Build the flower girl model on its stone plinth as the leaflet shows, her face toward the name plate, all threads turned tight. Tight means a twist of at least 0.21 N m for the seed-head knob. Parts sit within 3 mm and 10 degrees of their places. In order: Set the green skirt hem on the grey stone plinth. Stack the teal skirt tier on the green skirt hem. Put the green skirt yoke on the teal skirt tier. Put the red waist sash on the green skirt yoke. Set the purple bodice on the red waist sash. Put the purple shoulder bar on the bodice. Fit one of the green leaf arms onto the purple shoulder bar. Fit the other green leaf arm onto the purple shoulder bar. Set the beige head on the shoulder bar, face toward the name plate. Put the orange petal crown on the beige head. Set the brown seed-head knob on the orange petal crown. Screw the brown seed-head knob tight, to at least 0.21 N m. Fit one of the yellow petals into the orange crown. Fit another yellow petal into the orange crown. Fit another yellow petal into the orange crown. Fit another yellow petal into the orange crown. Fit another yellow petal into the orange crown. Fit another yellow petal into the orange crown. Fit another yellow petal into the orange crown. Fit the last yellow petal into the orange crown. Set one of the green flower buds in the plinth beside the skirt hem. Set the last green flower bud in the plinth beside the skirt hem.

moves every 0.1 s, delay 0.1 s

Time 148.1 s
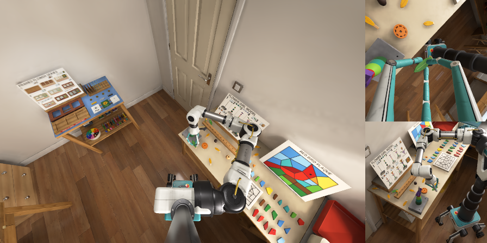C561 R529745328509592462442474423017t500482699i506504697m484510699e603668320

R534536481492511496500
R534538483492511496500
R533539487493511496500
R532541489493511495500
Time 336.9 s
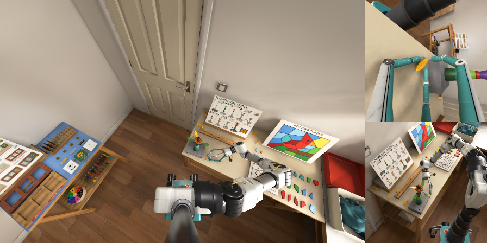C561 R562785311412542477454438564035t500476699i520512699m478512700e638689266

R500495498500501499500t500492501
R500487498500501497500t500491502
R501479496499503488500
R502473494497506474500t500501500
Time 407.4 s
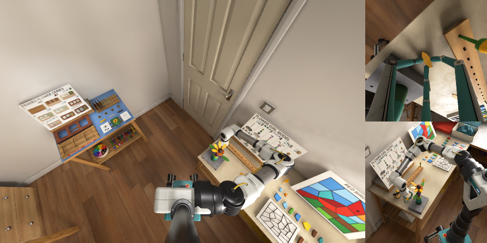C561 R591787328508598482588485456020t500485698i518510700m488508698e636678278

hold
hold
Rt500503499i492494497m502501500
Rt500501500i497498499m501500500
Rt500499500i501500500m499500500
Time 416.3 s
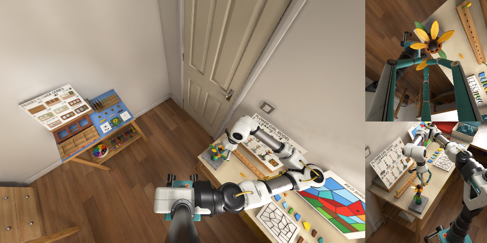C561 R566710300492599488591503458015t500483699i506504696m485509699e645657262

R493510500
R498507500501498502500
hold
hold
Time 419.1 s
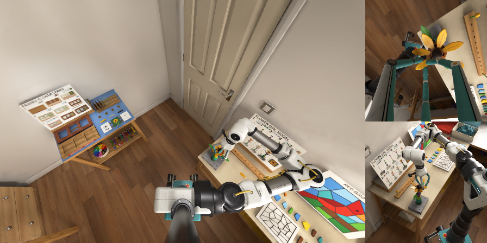C561 R566717303489599490594507467015t500483699i505503695m484508699e645658261

R496491496i500499500
R494492495
R494494495
R495496496499500500500
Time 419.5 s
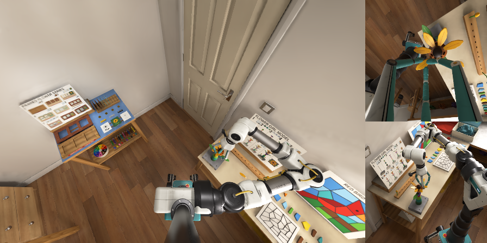C561 R565715302489599490594507467015t500483699i507503696m484508699e645658262

R496498496
hold
R498499498
Rm508493497
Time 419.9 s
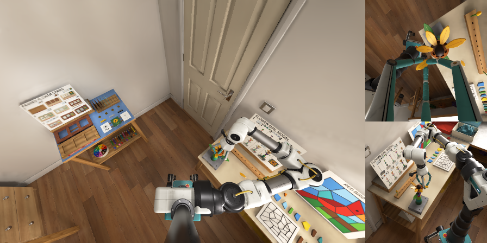C561 R564714301489599489594507467015t500483699i507503696m484508699e645658263

hold
hold
hold
hold
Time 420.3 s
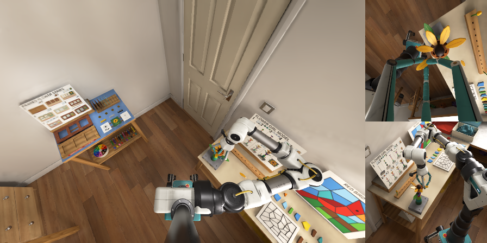C561 R564714301489599489594507467015t500483699i507503696m485509699e645658263

hold
R499492499500502500500
R501487498499507500500
R508488491495521501500
R517495483491535502500
R525507475487543502500
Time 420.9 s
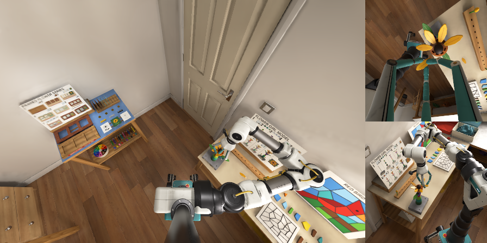C561 R565711300487598488590507457015t500483699i507503696m485509699e645657261

R530517471486545501500m506491497e507495425
R532524470485543500500e502495426
R531528471485540500500e497494431
R530530472485537499500
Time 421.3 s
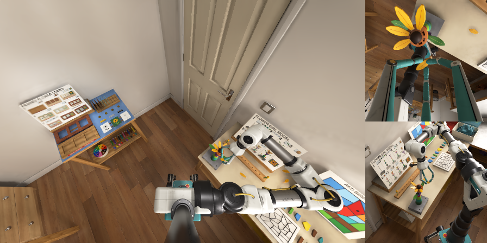C561 R574715291477596482555497417015t500483699i507503696m485509699e647654237

R529532472485536499500
R529534473485535498500
R528535474484534498500
R528536475483533497500
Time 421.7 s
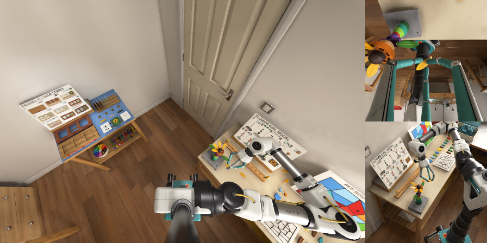C561 R584726281467592476513480403015t500483699i507503696m485509699e645651218

R527537476482532497500e494493482
R526538477481532496500
R525540478481532496500
R524541480480532495500
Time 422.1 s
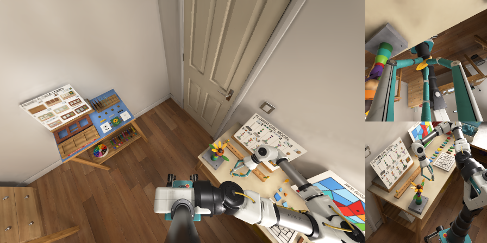C561 R594739272459587471474459413015t500483699i507503696m485509699e643647211

R523543481479532494500
R521545484477532494500
R518547488476533494500
R513549495474533493500
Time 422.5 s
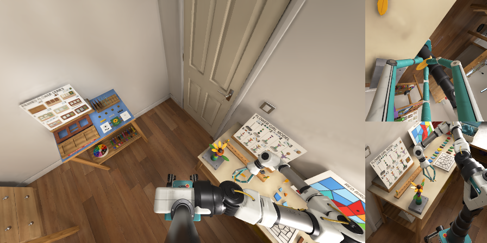C561 R602755266451581467441442444015t500483699i506503696m485509699e643647215

R508550501472534492500
R499547512471533491500
R490542521470532490500
R481533529471530491500
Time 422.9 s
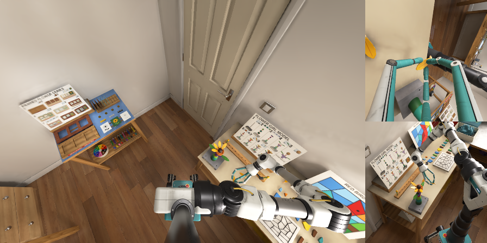C561 R605772265443573462423437495015t500483699i507503696m485509699e646654230

R477524532474526491500
R479516526480520493500
R484510518487513495500
R491508509493507498500
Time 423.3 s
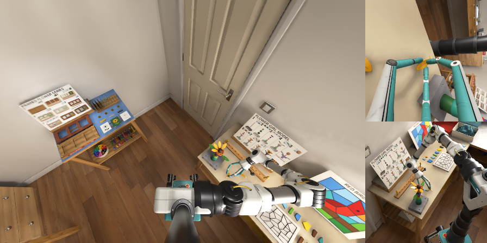C561 R598782275437566459423450540015t500483699i507503696m485509699e646666246

R496508503498503499500
R498505500
hold
hold
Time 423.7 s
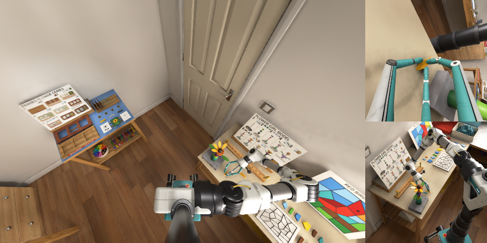C561 R595785277435564459425455547015t500483699i507503696m485509699e646669249

hold
Rt500505498m505494498
Rt500502499m502498499
Rt500499500m499500500
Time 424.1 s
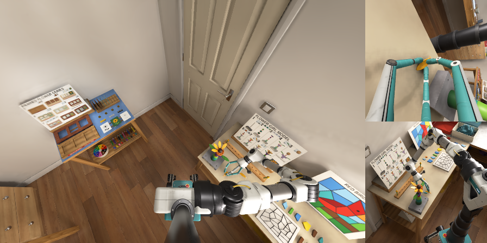C561 R595785278436565459425455547015t500483699i507503696m484509699e646669249

Rt500498500i501501500m499500500
Rt500498500i502501500m499500500
Rt500498500i503502500m498501500
Rt500495500i508504501m495503500
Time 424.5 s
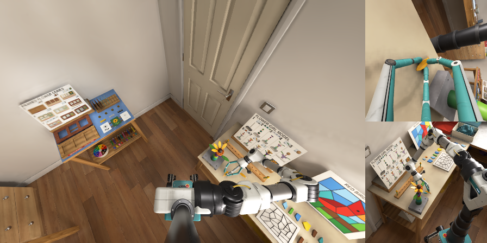C561 R595785278436565459425454547019t500481699i508504696m483510699e646669249

Ri510506502
Ri509506502m498501500
Rt500499501i506504502
hold
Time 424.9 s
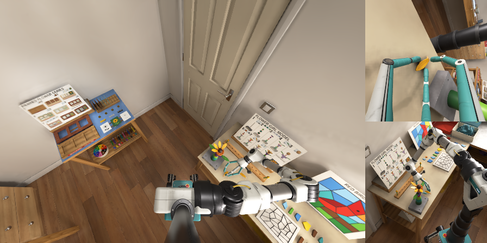C561 R595785278436565459425454547034t500476699i519511698m478512699e646669249

Ri502501501
R499498499t500499500
R499492499
R499485499500500499500
R502478497502502492500
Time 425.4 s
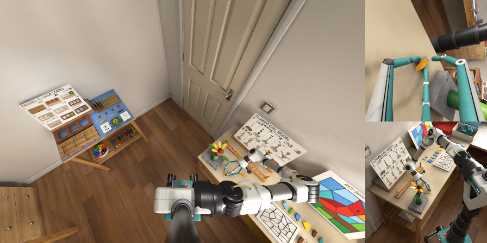C561 R596784278436565459424455547037t500475700i521512700m479512699e646668249

R505475495504505485500
R506477494505506482500
R506483493505506484500
R504491496504504488500
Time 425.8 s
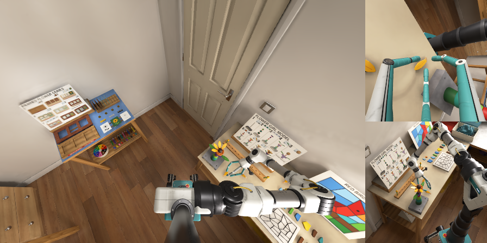C561 R598777277446577466420466549037t500475700i521512700m479512699e647660239

R503497497502503492500
hold
R500500499500501498500
hold
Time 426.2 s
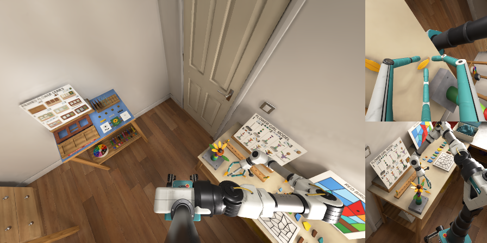C561 R600776276452582470419472552037t500475700i521512700m479512699e647656233

hold
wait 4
R495503500500498500500
R491507502500496500500
R487513503500495500500
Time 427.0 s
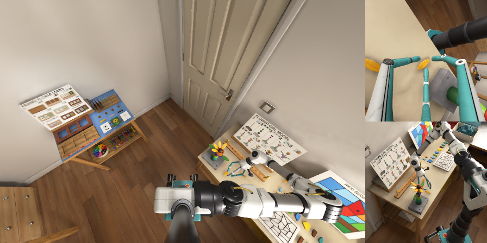C561 R599777277452582469418472551037t500475700i521512700m479512699e647656234

R486517504500494500500
R488518503500494500500
R492515502501495500500
R496511500
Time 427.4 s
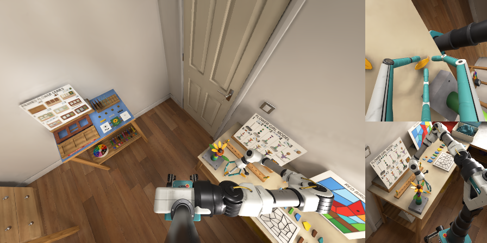C561 R595783278454582466415472545037t500475700i521512700m479512699e647661240

R499507499
R499503499500500500500
hold
hold
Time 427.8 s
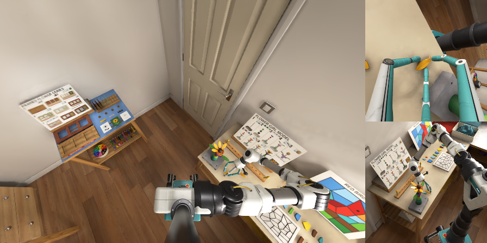C561 R595786278455582465415472544036t500476699i521512700m479512699e647663242

Rt500502500i498499500m502499500
Rt500504500i496498500m504498500
Rt500504500i496498500m504498500
R499499499t500504500i496497500m504498500
Rt500504500i496498500m504498500
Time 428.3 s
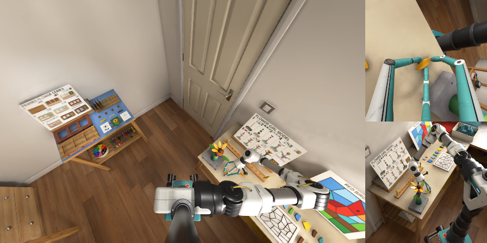C561 R595786278455582465415472544028t500479699i518510699m482510699e647663243

Rt500500501i499500500m500499500
Rt500503499i495497498m505496498
Rt500506498i492495497m508494497
Rt500504498i496497498m505497498
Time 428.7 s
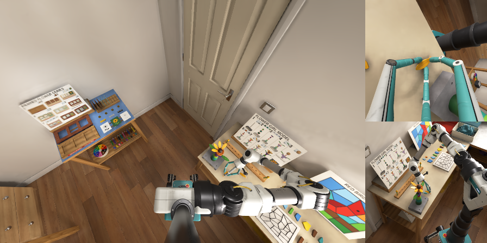C561 R595786278455582465415471544022t500481700i514508699m484509699e647663243

Rt500505499i498499500m504496499
Rm503495499
Rm503494499
Rm504493498
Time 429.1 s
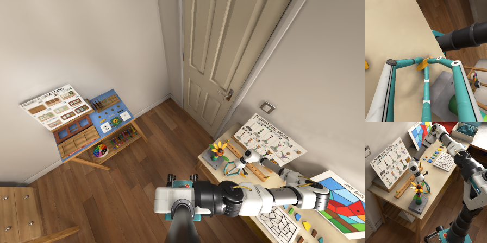C561 R595786278455582465415471544017t500483699i509505698m486510699e647663243

Rm505493498
hold
Ri499499500
R499498499
R499493499t500505498i499499499
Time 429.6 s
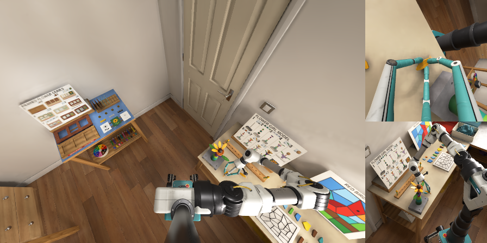C561 R595786278455582465415471544016t500483699i508505698m486510699e647663243

R499487499
R499482500i499500499
R499482499i499500500m506493498
R499487499m506492497
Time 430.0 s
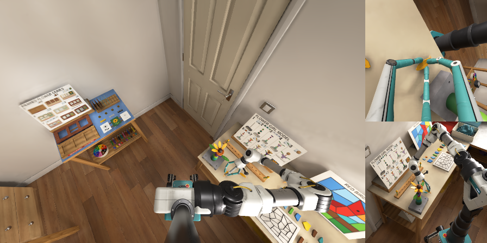C561 R595783278455582465415471544015t500483699i507504697m486510699e647661241

R499493499t500505499
hold
hold
hold
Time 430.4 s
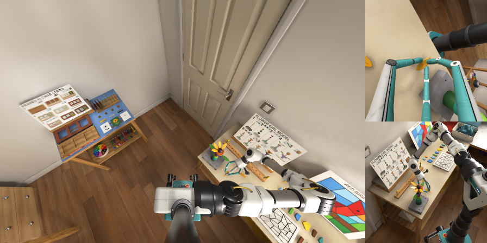C561 R595780278455582465415471543015t500483699i507504697m486509699e647660239

R496496490504493502500
R493491480509485504500
R487480469516473507500
R482469464522464509500
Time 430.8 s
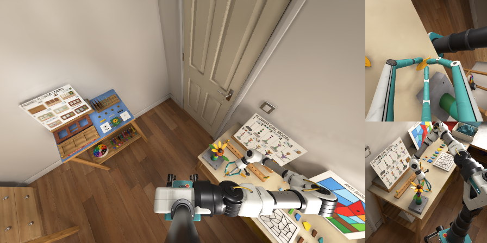C561 R594779275456583466412468536015t500483699i507504697m487509699e647658236

R478457470524458510500
R476449480524455510500
R475443493523454509500t500507498m504492498e492480464
R476440502522453509500e493487468
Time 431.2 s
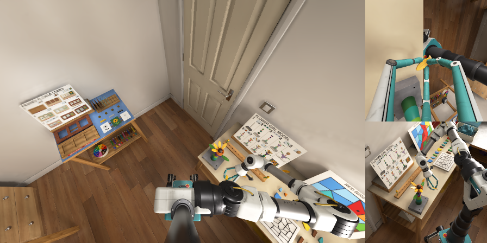C561 R588766265462587470413455481015t500483699i507504697m487509699e645648223

R476438511521453508500
R477437516520452508500
R476438522519452507500
R477439526518451507500
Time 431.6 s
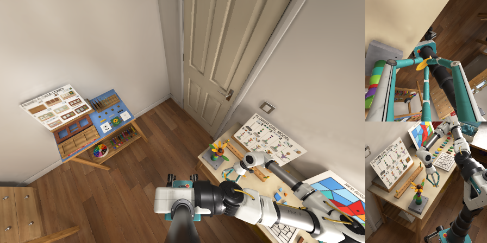C561 R581744268470592475445462426015t500483699i506504697m486509699e643645215

R477441530517451506500
R478443533516451505500
R478446536515450505500
R477449537514449504500
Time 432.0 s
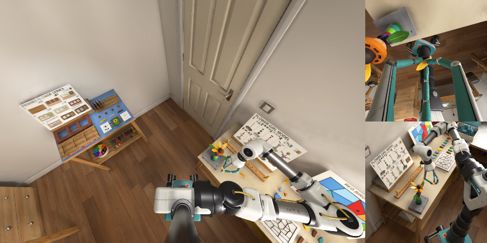C561 R574724279478595480502480402015t500483699i506504697m486509699e646650226

R478455538513449504500
R478463539512450503500
R481477535511452502500e492508561
R484491529509455501500e491504547
